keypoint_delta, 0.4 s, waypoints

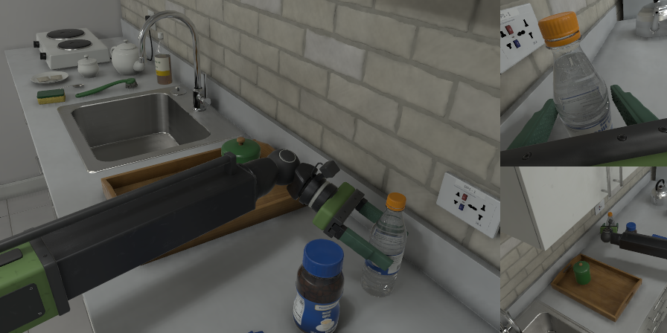R 269 530 599, 78 35 -52, -56 0 -83, 81. Camera 636, 1 51 86, 100 -1 0

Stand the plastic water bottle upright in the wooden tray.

R501499500497501496502501504
